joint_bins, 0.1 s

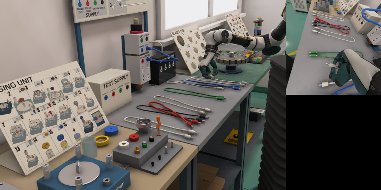R joints 1 48 118 70 -82 -1, 378 -297 74, -31 18 -93, 84 51 -18, 1, tips 17 35 106, 19 58 108, 7 45 63, -10 41 57, -22 41 52. Torso joints 335. Base. Camera 659 1238 548, 5 -94 -34, -100 -4 -4

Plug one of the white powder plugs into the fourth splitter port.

129 127 127 113 130 151 0 128 128 128 128 128 128 128 128 128 128 129 127 128 129 127 128 128 128 128
